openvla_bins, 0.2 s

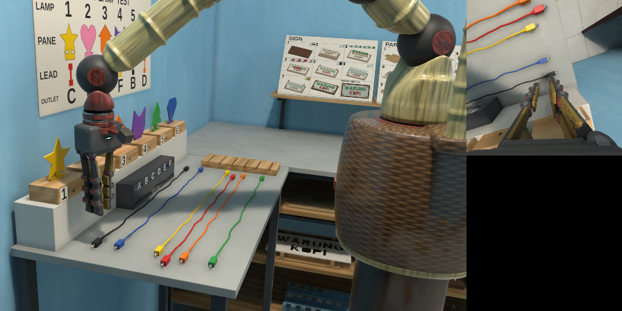R -291 103 977, -6 96 27, -51 20 -83, 22. Base. Camera 471, 6 -96 -27

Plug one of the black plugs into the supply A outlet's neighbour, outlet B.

128 140 125 130 108 123 42 128 128 128
